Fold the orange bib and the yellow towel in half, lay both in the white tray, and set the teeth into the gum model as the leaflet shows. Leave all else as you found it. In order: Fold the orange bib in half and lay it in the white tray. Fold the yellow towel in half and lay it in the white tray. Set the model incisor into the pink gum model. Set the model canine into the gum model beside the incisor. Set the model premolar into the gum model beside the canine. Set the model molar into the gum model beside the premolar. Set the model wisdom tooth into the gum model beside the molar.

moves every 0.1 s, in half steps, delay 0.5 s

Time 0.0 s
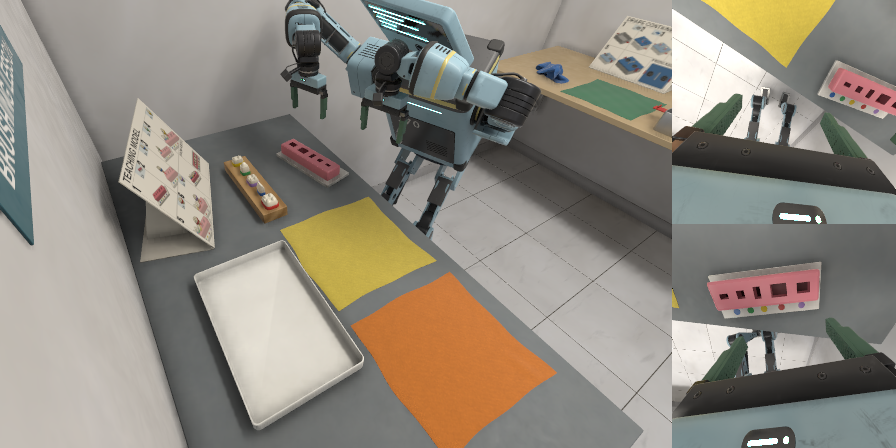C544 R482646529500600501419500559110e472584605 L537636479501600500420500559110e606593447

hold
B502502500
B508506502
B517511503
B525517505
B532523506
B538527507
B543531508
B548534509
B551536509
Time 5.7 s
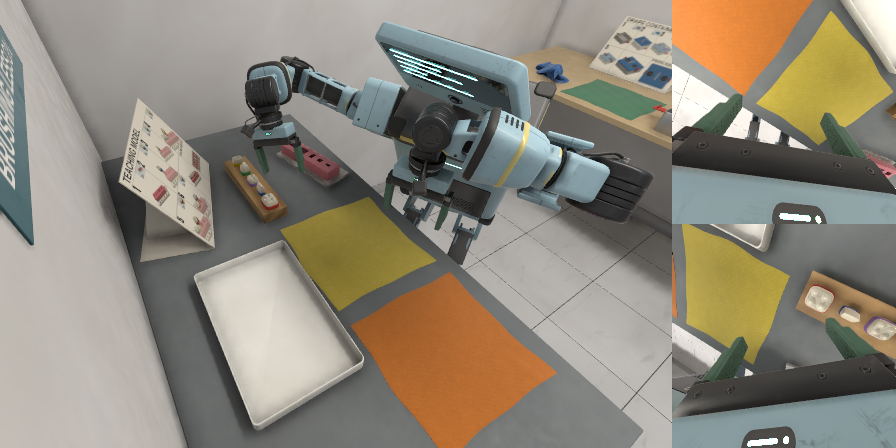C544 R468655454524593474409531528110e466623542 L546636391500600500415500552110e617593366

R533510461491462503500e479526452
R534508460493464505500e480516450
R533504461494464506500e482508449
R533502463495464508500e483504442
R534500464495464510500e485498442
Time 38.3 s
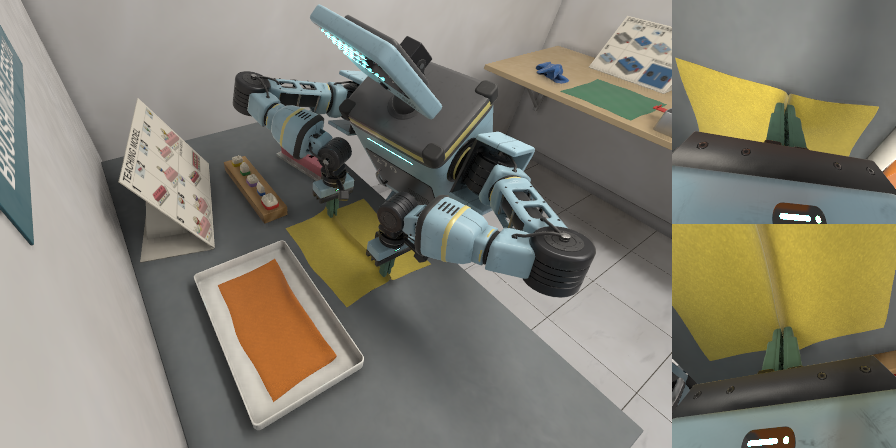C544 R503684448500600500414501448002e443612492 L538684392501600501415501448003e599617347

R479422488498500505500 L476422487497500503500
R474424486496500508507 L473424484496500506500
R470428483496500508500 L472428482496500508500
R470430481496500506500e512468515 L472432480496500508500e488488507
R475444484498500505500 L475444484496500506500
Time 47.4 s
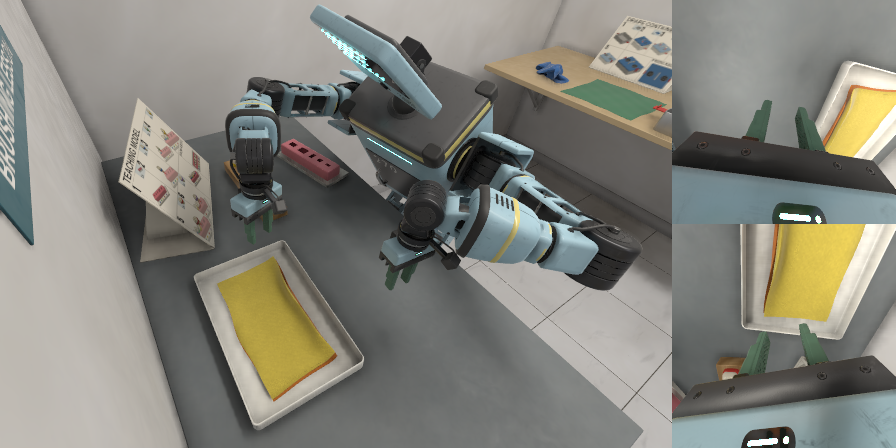C544 R458657394498600497445497417042e456611472 L543661365494600496415493449035e623618350

hold
hold
B498500496
B494500485
B489499469
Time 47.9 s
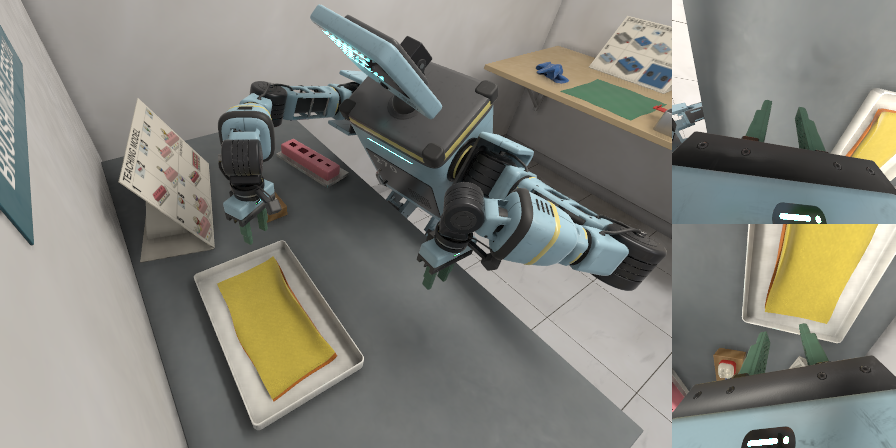C544 R457657394501600501448501414042e457611470 L559662366500600500414500449035e634622353

B483499454
B479499442
B476499434
B474499430
B474499430
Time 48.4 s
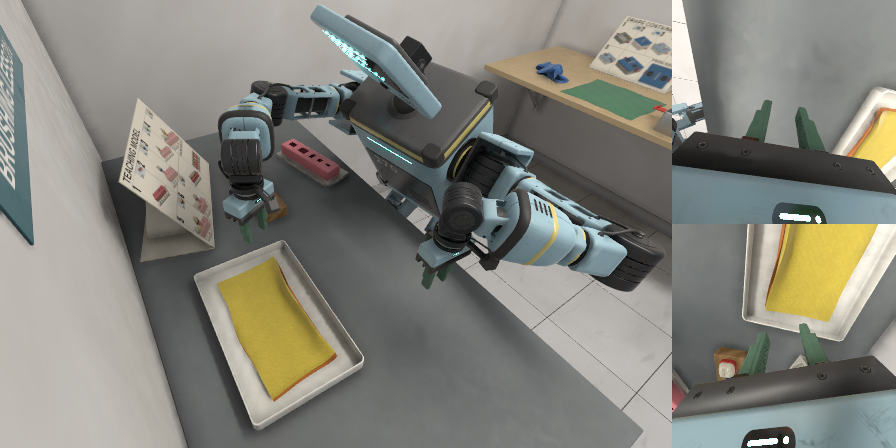C544 R455657398500600501446501416042e458611477 L557662367500600500413500451035e629622352

B476499435
B479499443
B484499455
B489499470
B495500486
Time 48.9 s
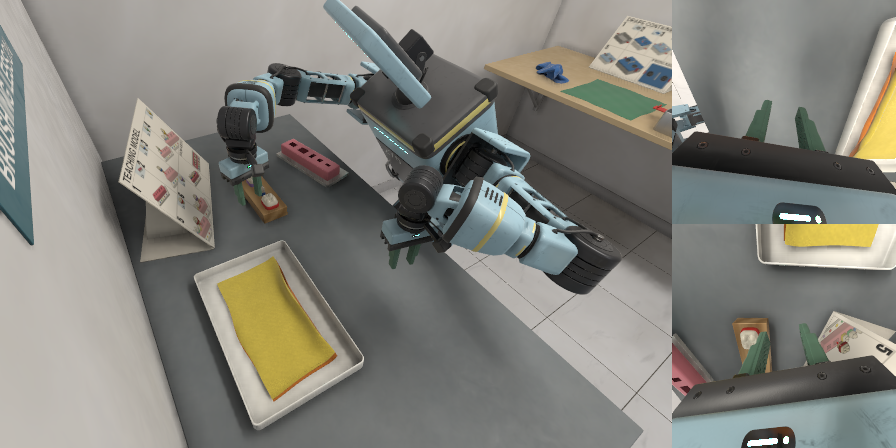C544 R447657437501600500428501431042e468611514 L538662383500600500404500473035e604622351

hold
hold
hold
hold
hold
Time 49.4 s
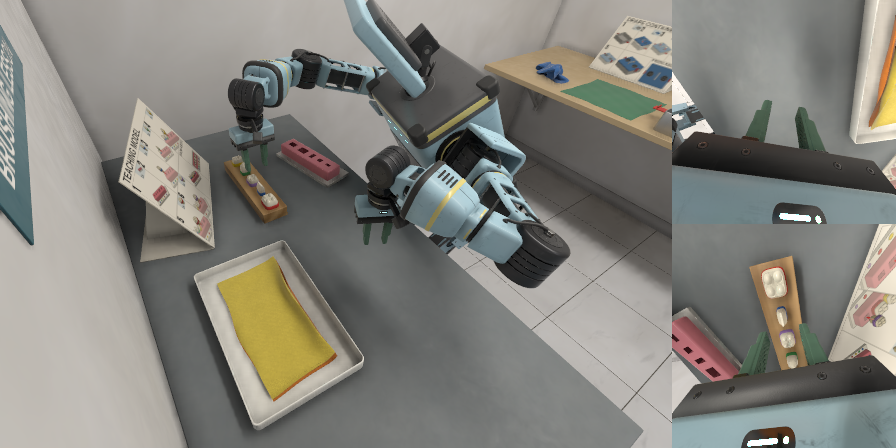C544 R447657465500600500417500444042e478611535 L528662397500600500401500489035e589622354

hold
hold
R501516502
R501532504
R500546506
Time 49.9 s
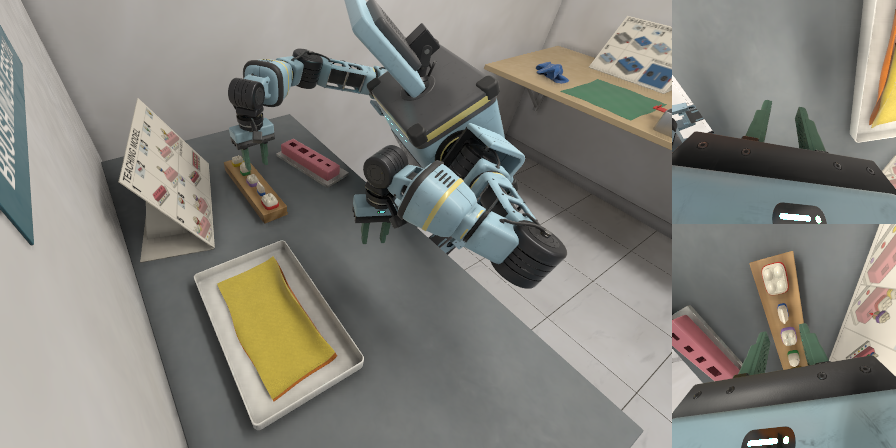C544 R446657465501600500417501444042e478611534 L527662396500600500401500489035e589622353

R500550506500502500500
R502544506
R501534504
R501518502
R501506502
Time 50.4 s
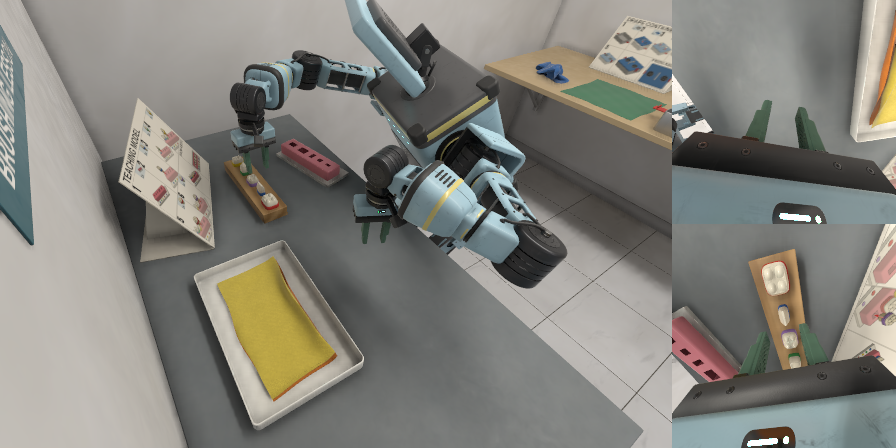C544 R447663466501600500417501444042e477614536 L528662396500600500401500489035e589622353

hold
hold
R499512492501500502500
R497526486
R498538488e501512491
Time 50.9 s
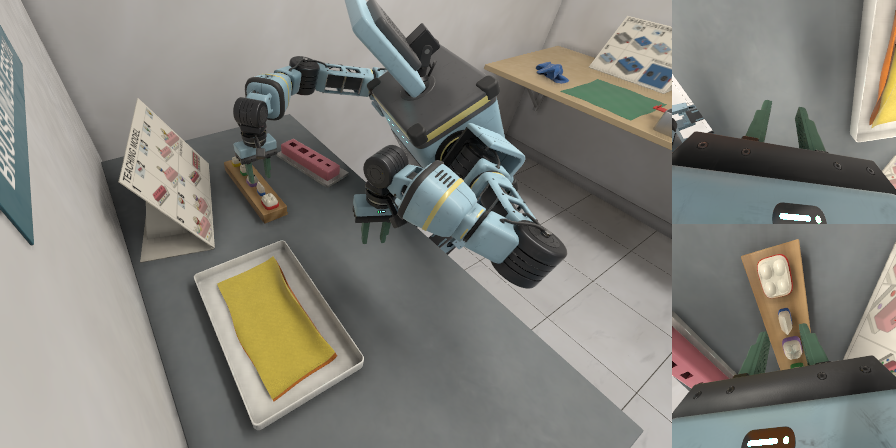C544 R447670467500600500417500445042e476618538 L527662396500600500401500489035e589622353

R498542494
R500538500
R500530500
R500516500
hold
hold
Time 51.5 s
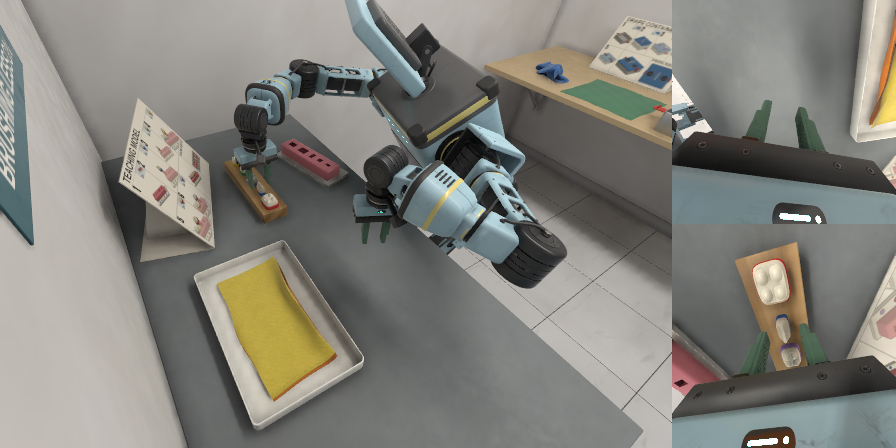C544 R446676465500600501417500445042e476621535 L527662396500600500401500489035e589622353

hold
R500500500498500501460
R500500500498500501460
R500500500500500500463
hold
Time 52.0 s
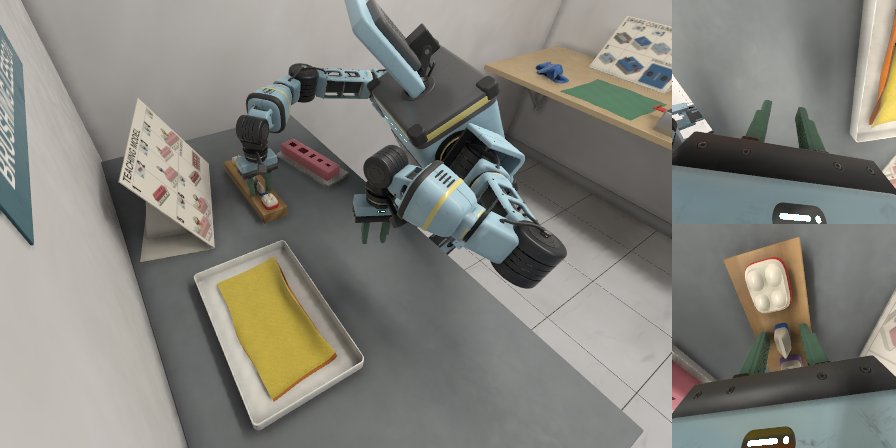C544 R447682465500600500417500445042e475623536 L527662396500600500401500489035e589622353

hold
hold
hold
hold
R500478500
R500450500
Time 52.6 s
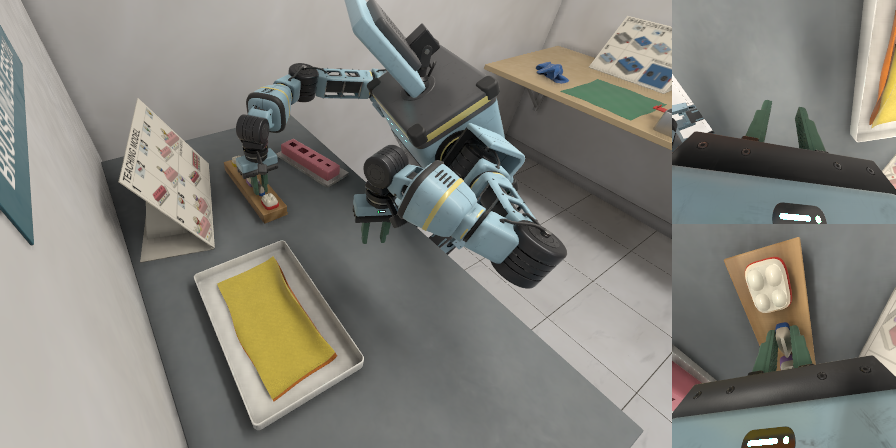C544 R447682465499600500417500445018e475623536 L527662396500600500401500489035e589622353

R503420501
R508408505e508452505
R529412521500498500500e504448528
R553430536500494500500e500454553
R573460550501492497500e498466571
R585486559501490497500
R590498561501488497500
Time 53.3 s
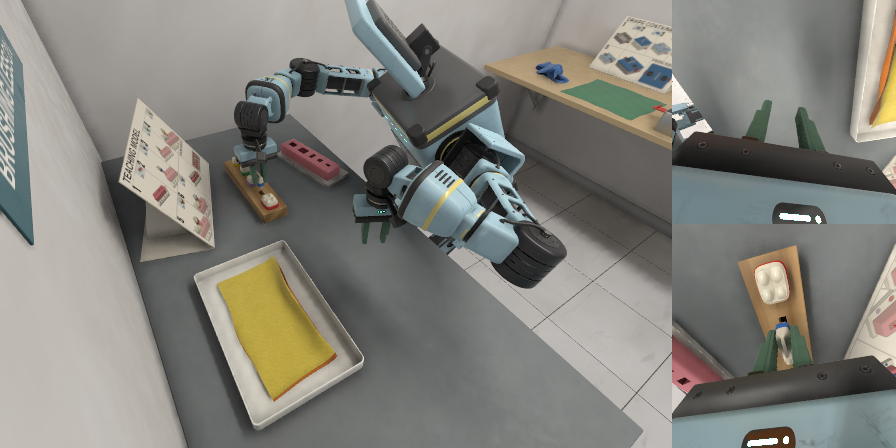C544 R447667465499600500417499445018e476616536 L527662396500600500401500489035e589622353

R591502563501488497500
R591502563501490497500e503494567
R592502560499490498500e507490561
R592502560499490498500e510490556
R589506559501490497500
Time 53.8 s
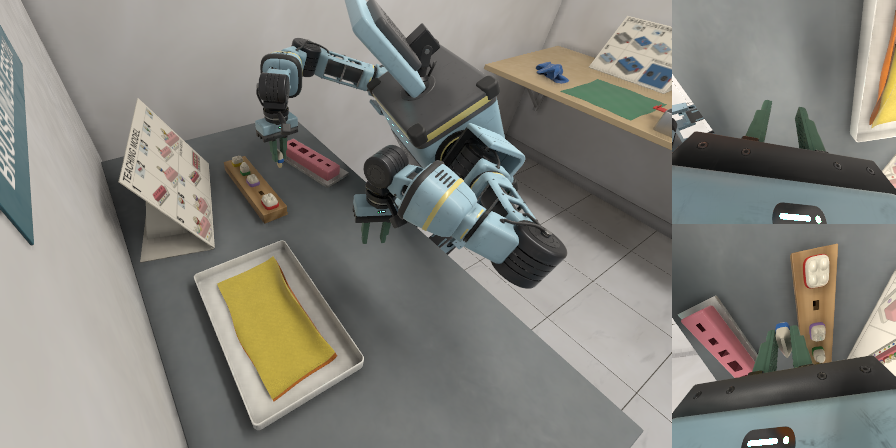C544 R467657478499600500421499438018e476608554 L527662396500600500401500489035e589622353

R578524553501490497500
R562542543501492497500
R537552525
R512548509
R502528499
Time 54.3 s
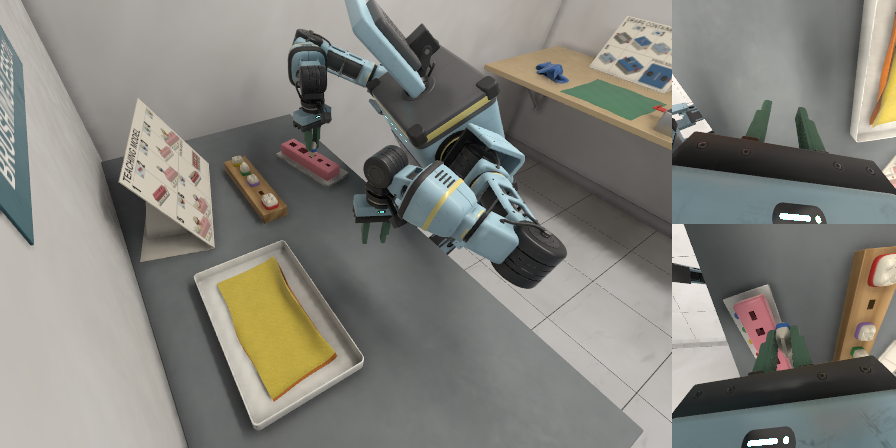C544 R491657494499600499428499431018e478606570 L528662396500600500401500489035e589622353

R500510500
hold
hold
R500502500
R499506498e501494497
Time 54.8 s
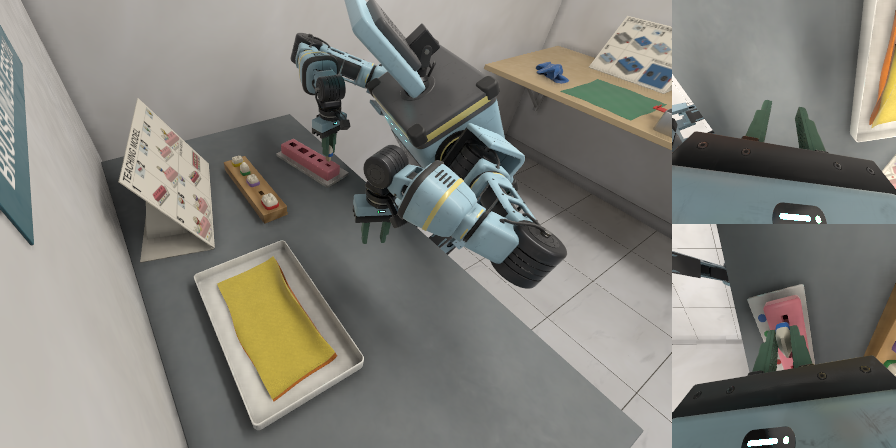C544 R499668500500600500430500428018e477612574 L527662396500600500401500489035e589622353

R501510496
R501510496
R499512498
R499512498
R500512500
R500512500
